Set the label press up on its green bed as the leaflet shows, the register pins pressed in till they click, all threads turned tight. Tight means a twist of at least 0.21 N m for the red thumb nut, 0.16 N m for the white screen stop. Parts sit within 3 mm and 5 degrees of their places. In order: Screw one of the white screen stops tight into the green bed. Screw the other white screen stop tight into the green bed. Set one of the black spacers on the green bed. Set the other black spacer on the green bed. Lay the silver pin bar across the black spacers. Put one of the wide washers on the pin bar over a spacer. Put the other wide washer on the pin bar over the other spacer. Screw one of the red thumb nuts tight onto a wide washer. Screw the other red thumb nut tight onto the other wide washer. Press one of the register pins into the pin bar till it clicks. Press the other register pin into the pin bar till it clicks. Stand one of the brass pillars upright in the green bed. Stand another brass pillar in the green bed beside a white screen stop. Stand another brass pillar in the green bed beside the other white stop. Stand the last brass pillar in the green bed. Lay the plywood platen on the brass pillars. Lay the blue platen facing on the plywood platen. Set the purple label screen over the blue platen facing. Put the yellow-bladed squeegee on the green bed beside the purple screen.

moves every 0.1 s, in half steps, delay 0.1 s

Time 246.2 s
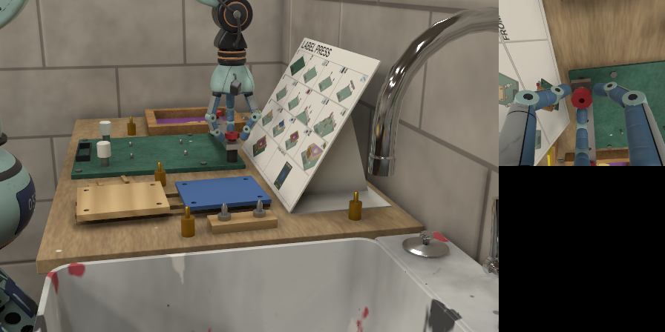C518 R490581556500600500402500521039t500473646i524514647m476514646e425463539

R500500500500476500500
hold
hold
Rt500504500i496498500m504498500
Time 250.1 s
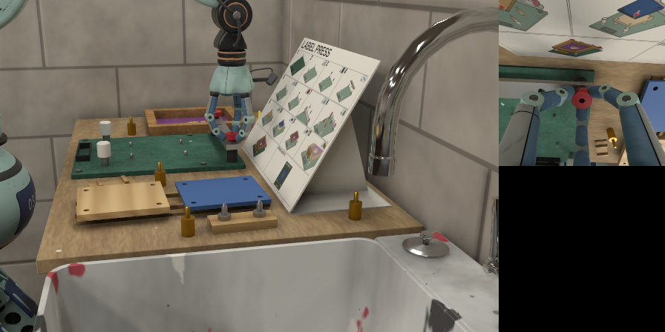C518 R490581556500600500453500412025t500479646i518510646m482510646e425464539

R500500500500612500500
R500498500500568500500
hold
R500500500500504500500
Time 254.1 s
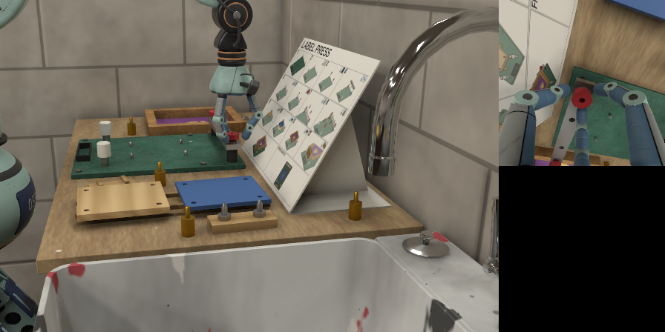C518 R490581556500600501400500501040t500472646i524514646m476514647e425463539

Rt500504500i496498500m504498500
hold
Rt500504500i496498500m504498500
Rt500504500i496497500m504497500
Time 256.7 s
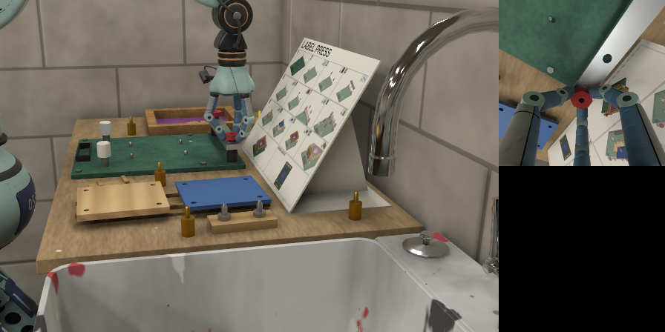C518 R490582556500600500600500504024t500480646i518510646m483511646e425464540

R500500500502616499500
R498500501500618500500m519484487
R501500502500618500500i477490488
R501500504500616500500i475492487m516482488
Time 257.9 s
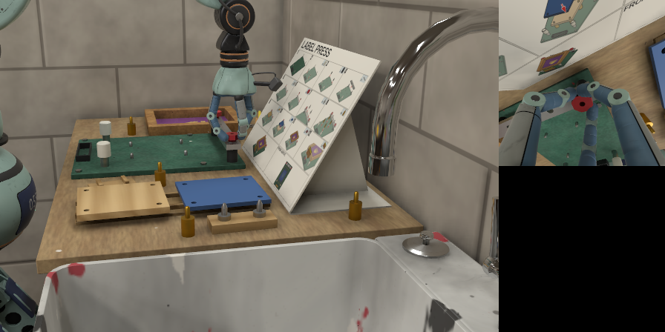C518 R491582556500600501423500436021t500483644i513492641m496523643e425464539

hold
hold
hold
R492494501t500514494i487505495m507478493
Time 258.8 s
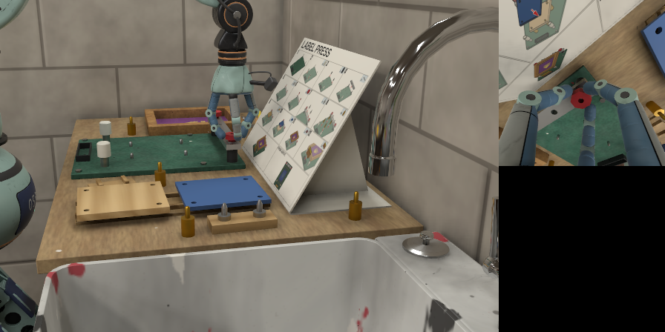C518 R490580556500600501416501446033t500473646i523504645m486519645e425463539

R507464459t500498500i503511501m490496501
R513478421i497504500m498496500
R517496397i495500500
R518508383t500501500i497498500
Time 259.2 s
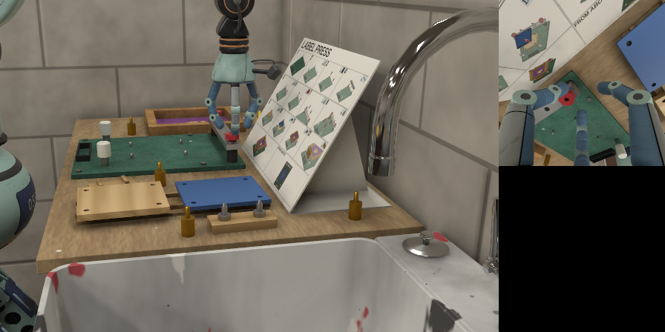C518 R492574541500600501416501446047t500469646i528517646m473516646e422460533

R520514381498502501500
R520516381
R519516379
R519516379
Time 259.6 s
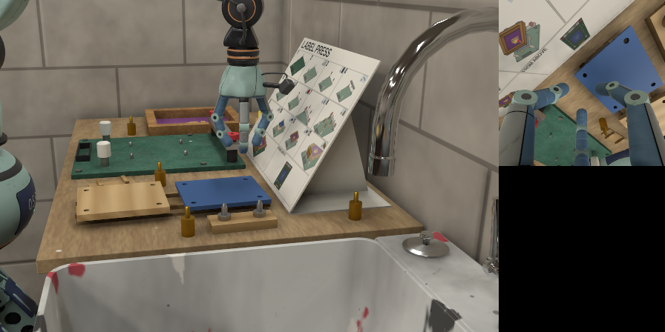C518 R497577515500600501416500447045t500470647i526515647m473515646e427464522

R520514381
R518514383
R517516386
R516518395499502498500
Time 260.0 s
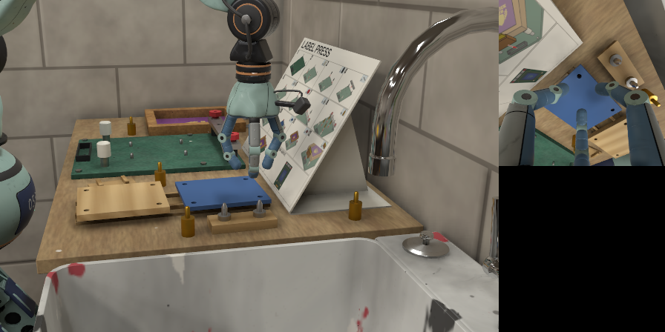C518 R501580489499600501416500446045t500470647i526515647m473515646e432470511

R513520417
R509518446
R504512475
hold
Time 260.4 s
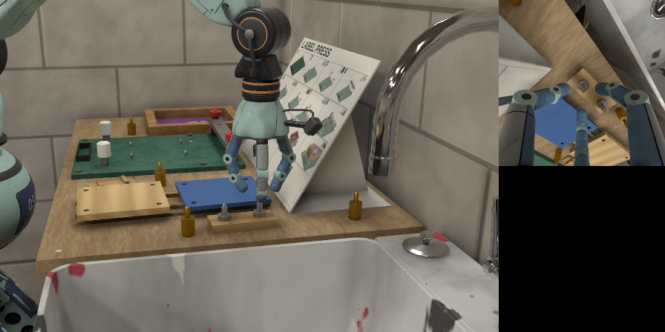C518 R503584476500600501415501447045t500470647i526515647m473515646e435475504

R500500500
hold
Rt500506500i495497500m505498500
Rt500502500i498499500m502499500
Rt500508498i490494497m509495497
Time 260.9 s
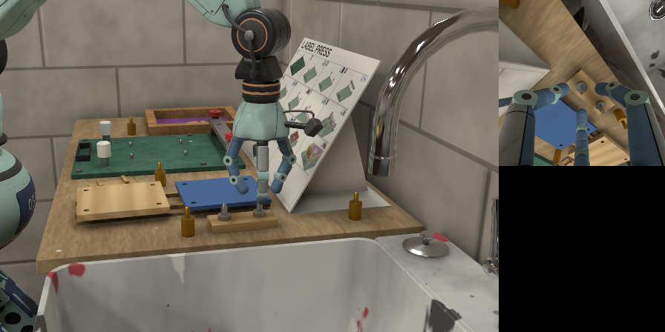C518 R503584476500600501415501447043t500471647i526515647m474515646e435476504

Rt500505500i496497500m504498500
hold
Rt500503501i498499502m501499502
Ri498499501m502498501
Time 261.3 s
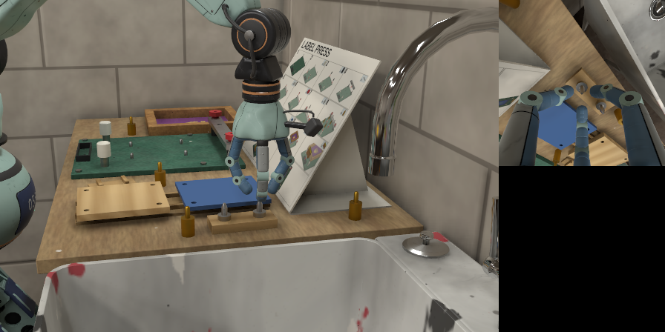C518 R503584476500600501415501447029t500478646i520511646m480512646e435476504

Rt500505498i494497497m505497498
R500502500t500512495i485492492m514492493
R498514501t500500501i499500500m501500500
R499526503t500496502i504502502
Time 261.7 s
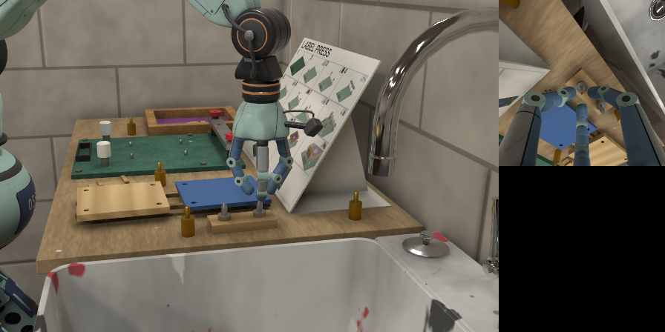C518 R503585476501600501415501447011t500486644i511506643m488507643e435476504

R499530503499500503500t500493503
R500526500i504502502
R500516500
hold
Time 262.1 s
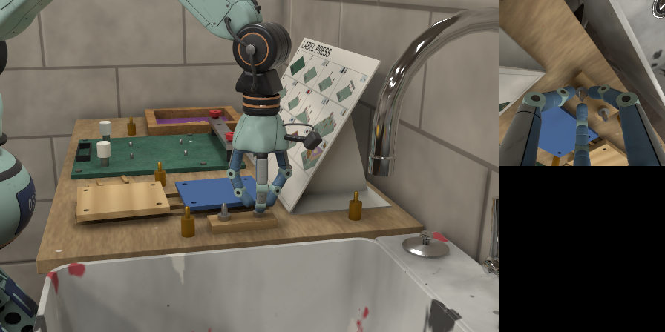C518 R503590476499600500415499447023t500480647i517510646m483510646e437479504

hold
hold
Rt500505500i495497500m508495500
hold
Rt500505500m504497500
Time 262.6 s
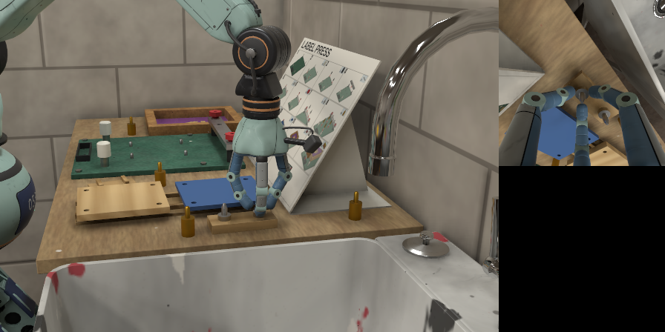C518 R503591476499600500415499447022t500481647i517510647m484510647e437479504

Rt500505500i495497500m504498500
Rt500502499i498499499m502499499
Rt500505498i494496497m507496497
Rt500502499i497499499m502499499
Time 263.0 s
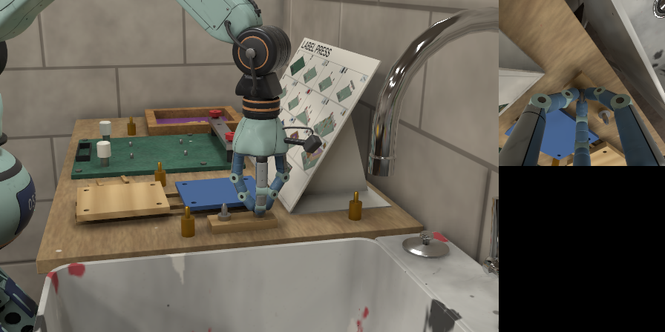C518 R503591476499600500415500447009t500487646i511506647m490506647e437479504

Rt500505498i493496497m506497497
Rt500507497i489494495m510495495
Rt500508496i488494493m511494493
hold
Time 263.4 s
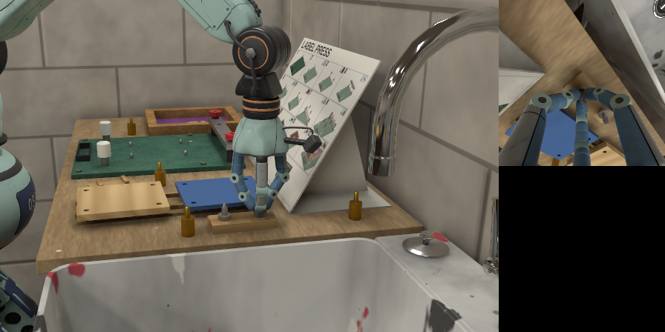C518 R503591476499600500415499447008t500488646i511506647m490505646e437479504

hold
hold
Rm511494494
R502502499
hold
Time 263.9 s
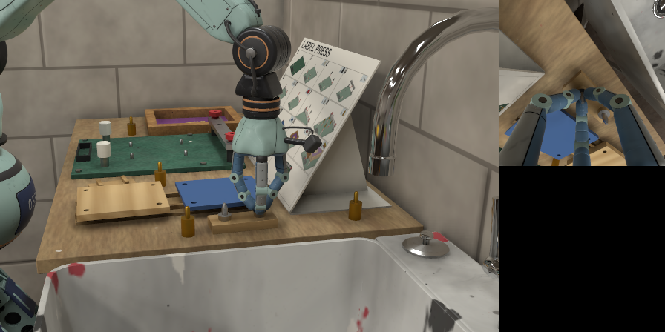C518 R503591476499600500415499447007t500489646i511506647m490505646e437479504

hold
R500490500
R500478500
R501472502
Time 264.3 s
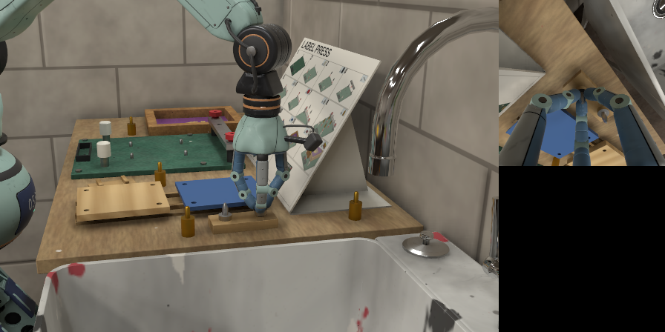C518 R503588476499600500415499447007t500489646i511506647m490505647e437478504

R499470509
R495472534
R490474563500498500500
R487476589500494500500
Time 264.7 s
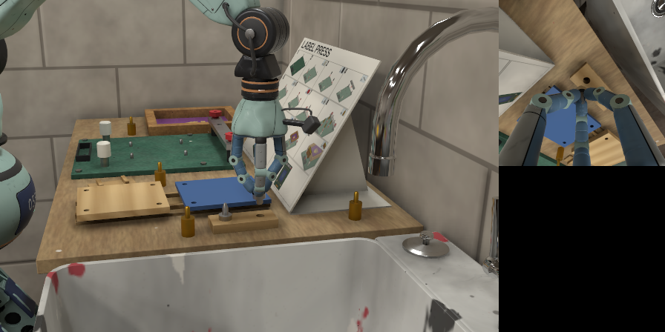C518 R502582484500600500415500447007t500489646i511506647m490505647e434473508

R483476608500494500500
R480476619500494500500
R479478622502494499500
R481478621503494501500
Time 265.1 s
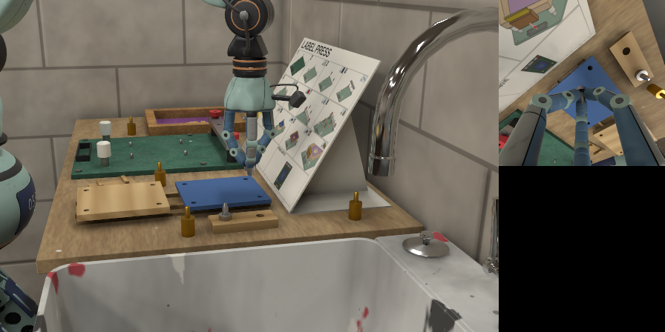C518 R498578509500600500418500443007t500489646i511506647m490505647e427465520

R482478619501494502500
R481478621501494502500
R479478620503494501500
R481478621502494499500
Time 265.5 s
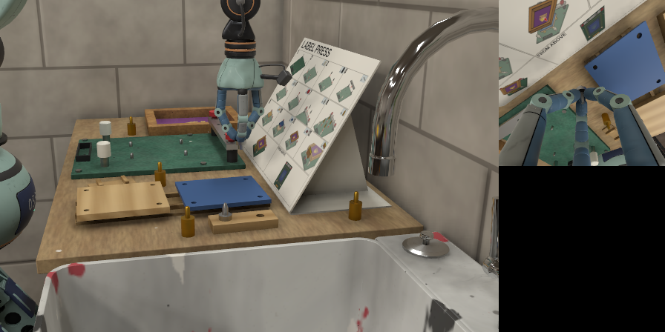C518 R493573535500600500421500439007t500489646i511506647m490505647e422460531

R480480619502494499500
R481480621503492501500
R483484614501494502500
R485502596500496500500
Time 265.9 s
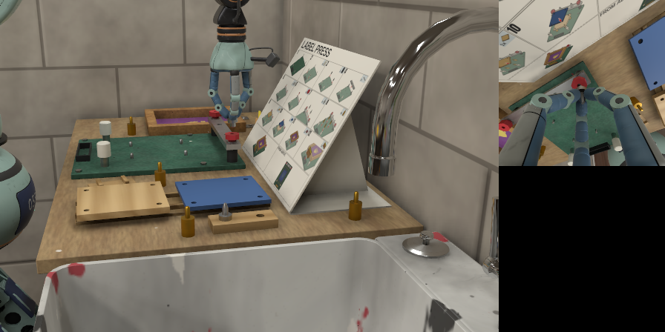C518 R489569558500600500424500435007t500489646i511506647m490505647e419459538

R487522579502496499500
R493536547
R498536518
R499522503
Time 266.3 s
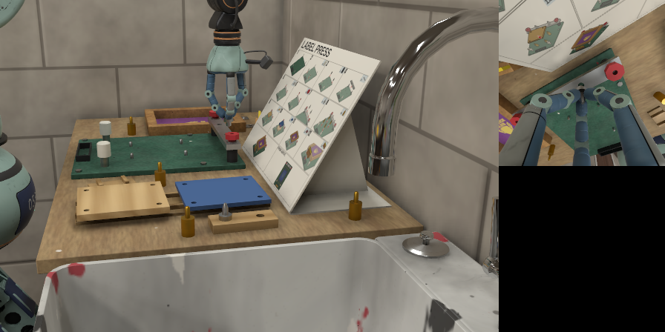C518 R487575572500600500425500434007t500489646i511506647m490505647e421462545

hold
R500500500
hold
hold
R500502500497500503500
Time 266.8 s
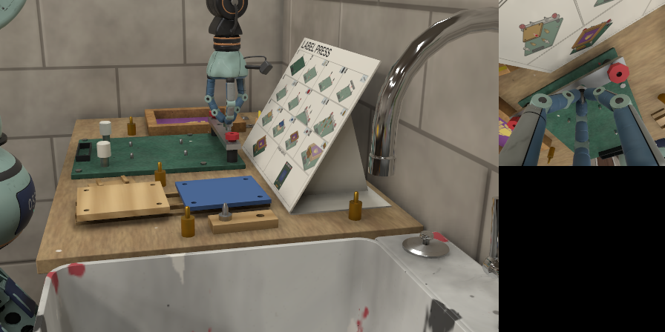C518 R487576572500600500425500434007t500489646i511506647m490505647e422462545

R500504500494500506500
R498506501493500509500
R498506501493500509500
R500506500
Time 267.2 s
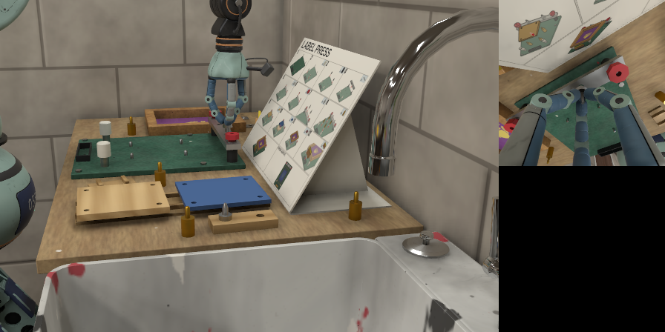C518 R486577572495600496425493434007t500489646i511506647m490505647e424465547

R501508502
R498508501
R498510501
hold
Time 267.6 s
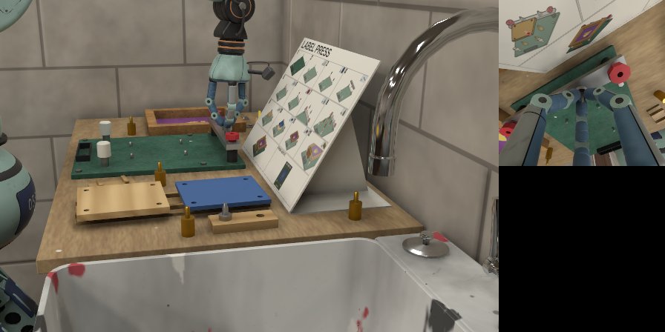C518 R486578572493600495425492434007t500489645i511506647m490505647e425466547

R502504499
hold
hold
R502510499
R500518500
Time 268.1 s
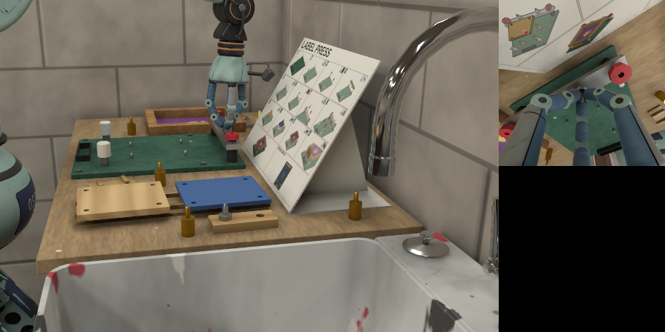C518 R486579572493600495425492434007t500489645i511506647m490505647e425466548

R500522500
R500522500
R500520500
hold
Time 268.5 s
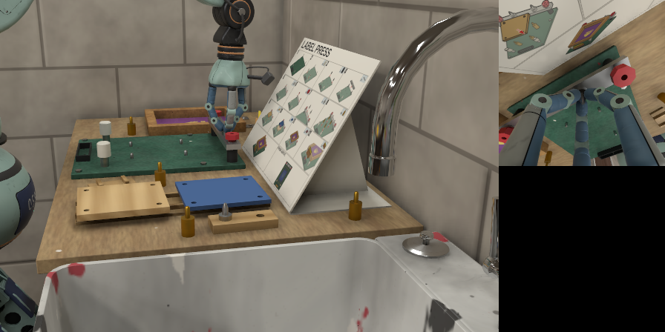C518 R486581572494600495425492434007t500489645i511507647m490506647e426467548

R500508500
R502504499
R500498500
R500494500
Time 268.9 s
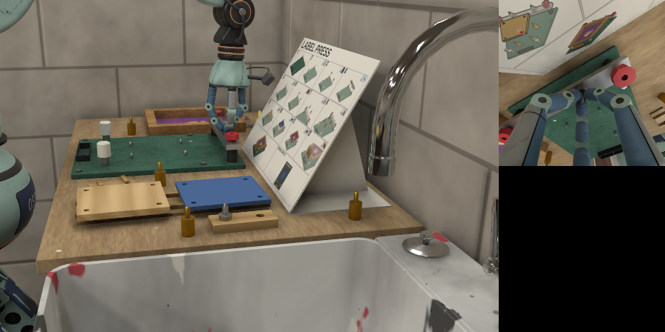C518 R486581572493600495425492434007t500489645i511507647m490506647e426467548

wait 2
R500494500
R502492499t500503498i493496495m507496495
Rt500496500i501500498m499501498
R500490500t500491501i507504500m494504499
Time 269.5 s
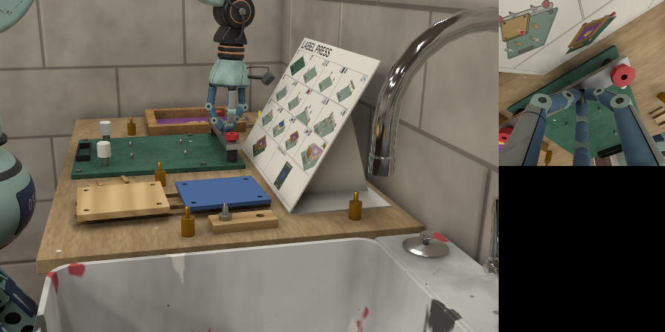C518 R486580572493600495425492434006t500489645i510506646m490505646e426467548

R500476500t500491501i508504501m492505500
R500464494m493505501
R499470462m496502501
R500484428502500499500m499501501
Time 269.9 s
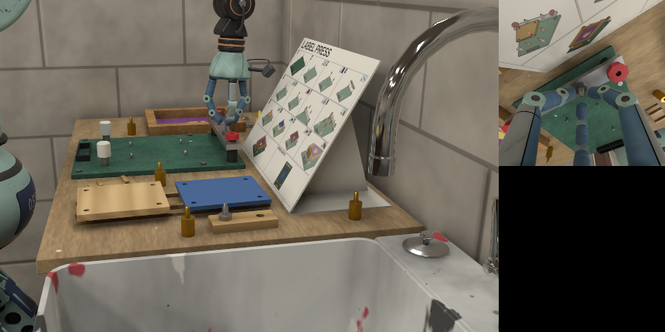C518 R486575572494600495425492434022t500480646i516509646m484509646e424465547

R502496402
R501504389501500497500
R502506385t500501500
R501508383
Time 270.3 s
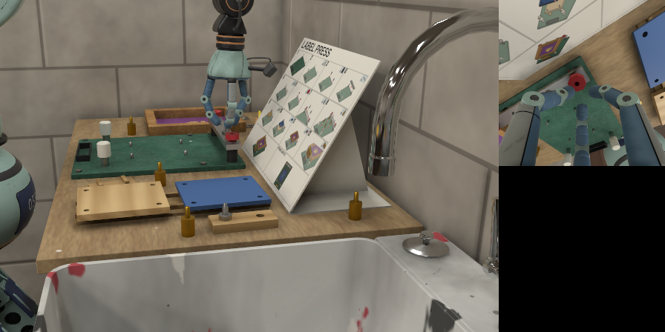C518 R487574552495600497425494434025t500479646i518510646m482510647e421461538

R501508383501498497500
R501508383
R499508384
R502508385499500498500
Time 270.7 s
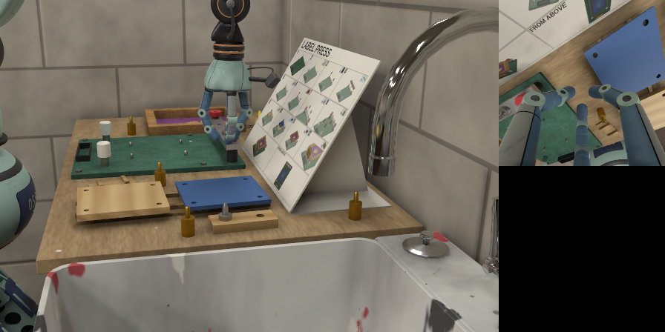C518 R487576523497600498426496433024t500480646i518510646m482510647e422460526

R502508385501500497500
R501508381501500497500
R501508383
R502508385499500498500
